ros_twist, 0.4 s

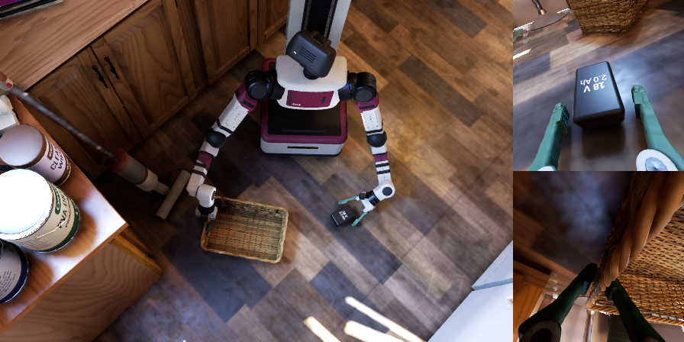R 575 -424 101, 49 -7 -87, 16 99 1, 8. L 478 219 32, 43 -75 -49, -87 -50 0, 100. Camera 1020 -202 2190, -32 0 -95, -2 100 1

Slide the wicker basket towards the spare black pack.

right_twist: {linear: {x: 0.015, y: 0.057, z: 0.008}, angular: {x: 0.00, y: 0.00, z: 0.10}}
right_gripper: {position: 0.000}
left_twist: {linear: {x: -0.010, y: 0.016, z: 0.019}, angular: {x: 0.00, y: 0.00, z: 0.00}}
left_gripper: {position: 0.100}
